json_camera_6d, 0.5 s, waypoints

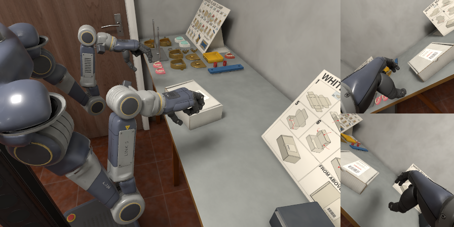R 57 0 675, 43 53 73, 75 -66 5, 60, tips 15 9 124, 24 84 125, 7 84 125, -10 40 66, -22 39 59. L -121 -213 934, 43 63 65, -86 50 9, 60, tips 15 -9 124, 24 -84 125, 6 -85 125, -10 -41 66, -22 -39 59. Base. Camera 598, -3 -78 -62
{"right": {"position": [0.057, 0.000, 0.675], "rotation": [-0.507, -0.525, 0.683, 0.748, -0.663, 0.045], "gripper": 0.060, "thumb": [0.015, 0.009, 0.124], "index": [0.024, 0.084, 0.125], "middle": [0.007, 0.084, 0.125], "ring": [-0.010, 0.040, 0.066], "little": [-0.022, 0.039, 0.059]}, "left": {"position": [-0.121, -0.213, 0.934], "rotation": [0.267, 0.594, -0.759, -0.860, 0.502, 0.090], "gripper": 0.060, "thumb": [0.015, -0.009, 0.124], "index": [0.024, -0.084, 0.125], "middle": [0.006, -0.085, 0.125], "ring": [-0.010, -0.041, 0.066], "little": [-0.022, -0.039, 0.059]}, "base": [0.000, 0.000, 0.000]}

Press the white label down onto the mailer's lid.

{"done": true}
